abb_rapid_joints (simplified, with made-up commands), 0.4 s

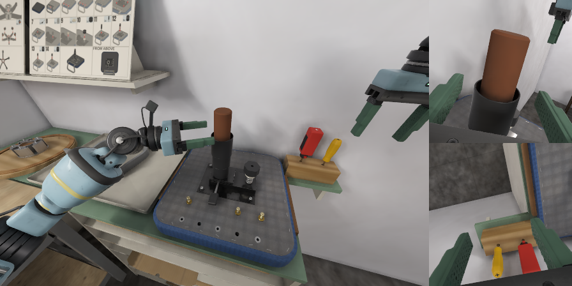R joints 157 58 -108 95 -66 107 -129, 456 -362 325, 2 1 -100, 25 97 1, 70. L joints 78 36 -45 105 -70 35 -38, 542 25 275, 25 -97 -1, -97 -25 -1, 85. Torso joints 437. Base. Head 0 35. Camera 184 1 486, 82 0 -57, 0 -100 0
T_ROB_R: MoveAbsJ [157.0,57.6,-107.6,94.6,-65.8,106.8,-128.6], v10, fine, tool0;
T_ROB_R: g_MoveTo 70.0;
T_ROB_L: MoveAbsJ [78.1,35.7,-44.8,105.0,-70.5,35.4,-38.2], v10, fine, tool0;
T_ROB_L: g_MoveTo 85.3;
Set_torso [437.4];
Set_base [0.0,0.0,0.0];
Set_head [0.0,35.0];

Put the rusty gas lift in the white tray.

T_ROB_L: MoveAbsJ [82.0,29.0,-49.8,100.5,-76.2,32.3,-34.6], v150, fine, tool0;
Set_base [0.0,0.1,0.0];
Set_head [-0.1,35.0];
